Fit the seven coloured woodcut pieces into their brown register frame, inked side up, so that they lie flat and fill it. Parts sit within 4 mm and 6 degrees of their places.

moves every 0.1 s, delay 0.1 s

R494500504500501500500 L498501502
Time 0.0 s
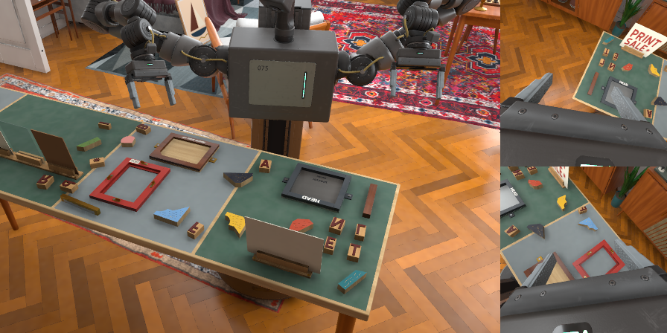C539 R435681539526574438428472436110e373650633 L616666526492574433401503515110e662622618

R489495505 L497497501
R491492505e513463498 L497491502e510504492
R493486504e513454497 L497484502e511496491
R493479504e513447497 L497478502e510490491
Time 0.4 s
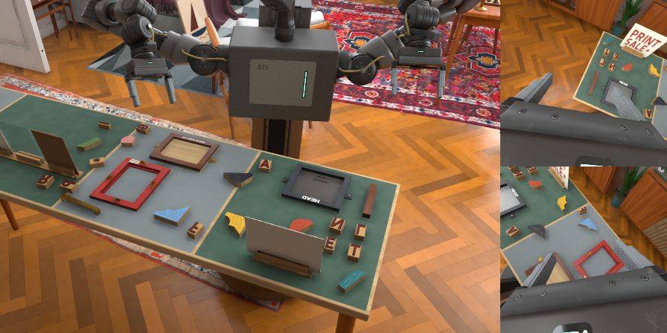C539 R434678539525574438427472437110e373648633 L616663526492574433401503515110e662621618

R494475504e515444498 L497474501e509488492
R494475504e515444499 L498474501e509489492
R494478504e514446498 L498477502e510490492
R494479504e514447497 L497478502e511490491
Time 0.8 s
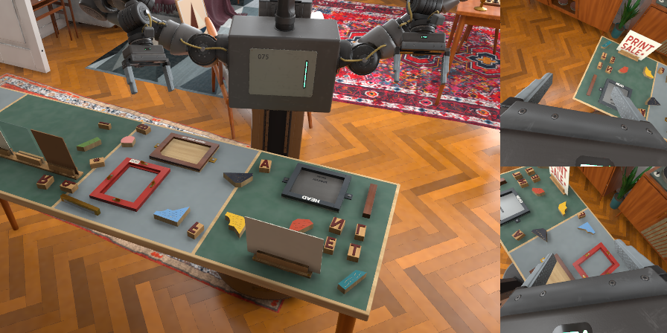C539 R434667539525574438427472438110e374638633 L616653526492574433401503515110e662611618

R494480504e513447497 L497479501e511490491
R494479504e513447497 L497479501e511490491
R494479504e513448496 L497478502e511490491
R494479504e513447497 L497477502e511490491
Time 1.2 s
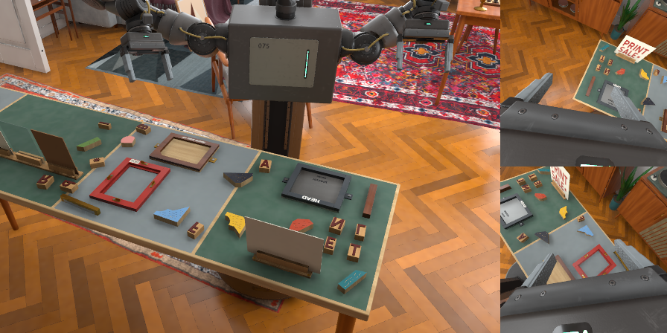C539 R434658539525574438427472438110e374629633 L616644526492574433401503515110e662602619

R493481504e514447497 L497479501e511491491
R493482504e513449497 L497482501e512492490
R493487504e511452495 L497487501e513495489
R494494504 L497493502e513503489
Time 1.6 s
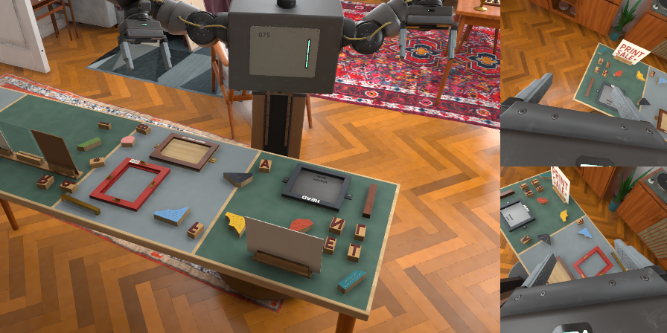C539 R434650539525574438427472437110e373621633 L616635526492574433401503515110e662593618

hold
hold
R493499505
hold
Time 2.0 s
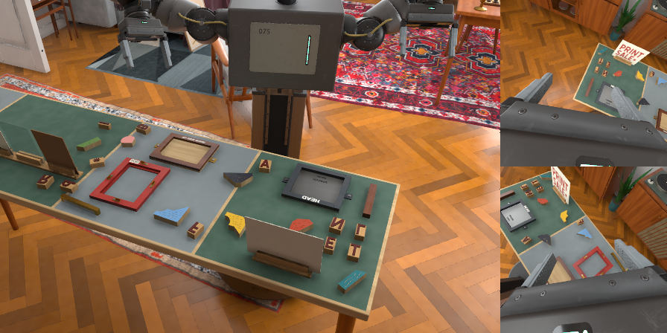C539 R434649539525574438427472437110e373619633 L616635526492574433401503515110e662591618

hold
B500500493
B500500481
R492500504 L496499500 B500500465
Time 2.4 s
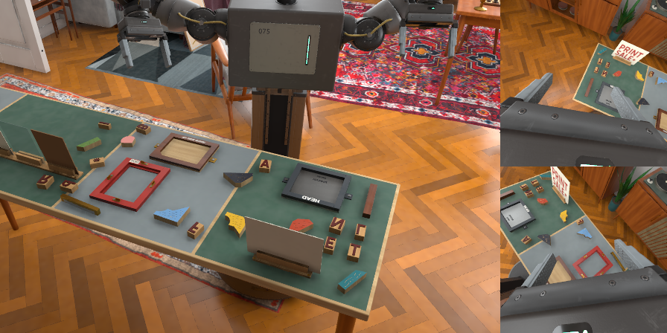C539 R433649540524574437426472438110e373619634 L615634525491574433401503517110e662591617

B500500451
B499500439
R508500495 B500500433
R513500492 L510507492 B500500430
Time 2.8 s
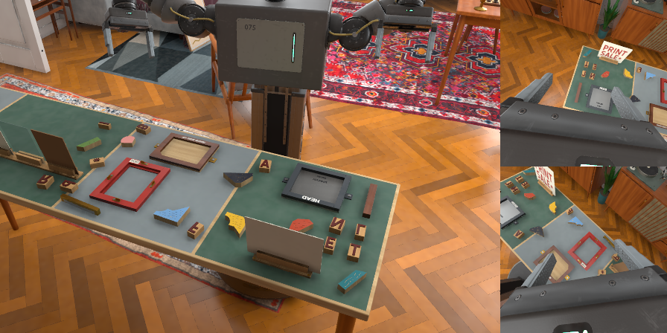C539 R416649559514573433417472451110e377613654 L595633514481574435405504532110e662593597

R509501494500499500500 B501500428
B500500430
B500500434
B500500441
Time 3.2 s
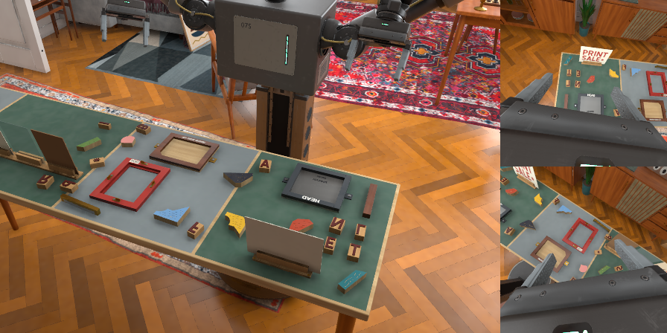C539 R407649580500574432409472469110e386610683 L571634500467574441414503551110e652594567

B500500453
R505500497 L505503498 B500500466
L504502498 B500500481
R499501499
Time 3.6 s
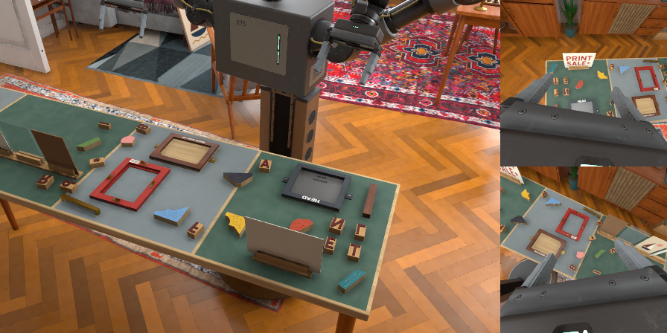C539 R402649597491573433406472481110e396611704 L554634496460574446421503562110e641594550

R498502500 L499500502
hold
hold
hold
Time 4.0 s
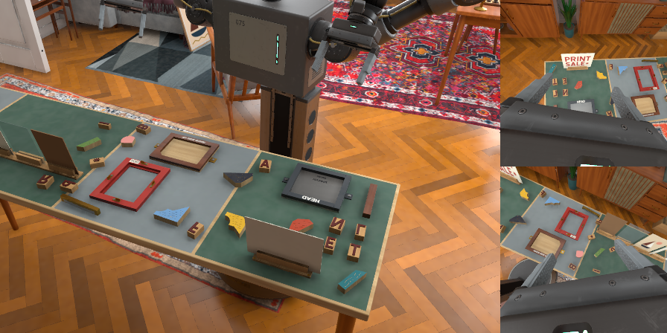C539 R401649597491573433406472482110e397610705 L553634496460574446422503562110e641594549

hold
hold
R494505499500501499494
R488509496500501499478
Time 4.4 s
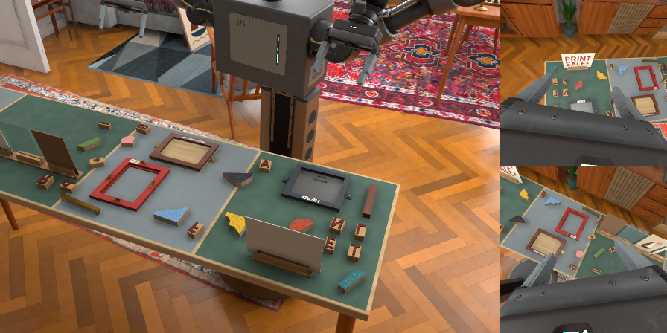C539 R401649597491573433406472482110e397610705 L553634496460574446422503562110e641594549

R478516492500502498500
R469524489501503498471
R465532488501505497500
R465538490500505496489
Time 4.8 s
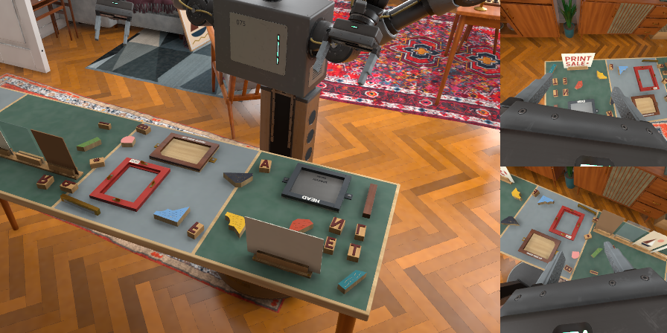C539 R391657593491574434404475485071e392614702 L554634496460574446422503562110e641594549

R473539494500504497500
R481537497500504498500
R490530499499503499500
R496523501499502499500
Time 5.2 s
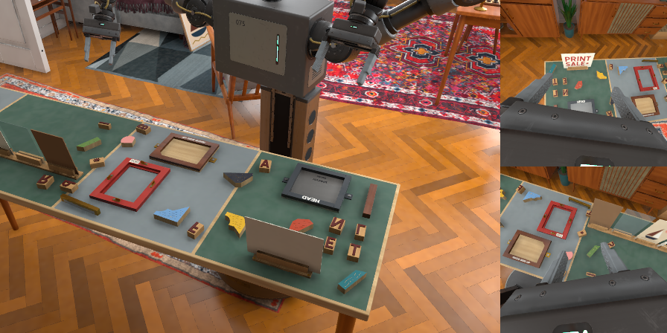C539 R380673591491575434402480491063e385625698 L553634496460574446422503562110e641594549

R499516502
R500513502500501499500
R500519502500501499500
R501526502499502499500e496528500
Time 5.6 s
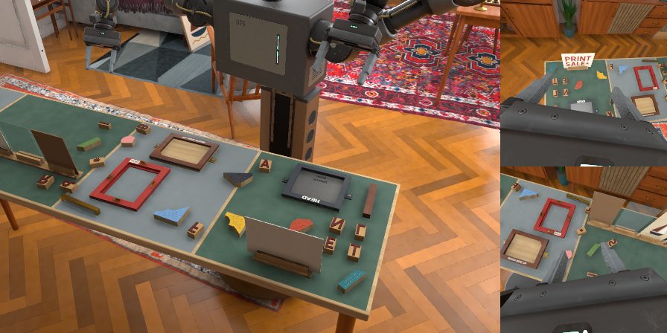C539 R380679591491574434402481493063e383634698 L553634496460574446422503562110e641594549

R501535501499503498500e499518503
R501542499499503497500
R501542498499504496500
R502536496500504497500
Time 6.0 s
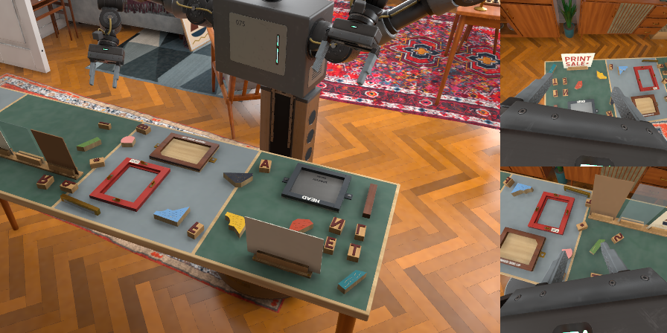C539 R380695591491574433401485497063e381643699 L553634496460574446422503562110e641594549

R501526496500503498500
R501518496500502498500
R501514497500502498500
R502516496500502498500
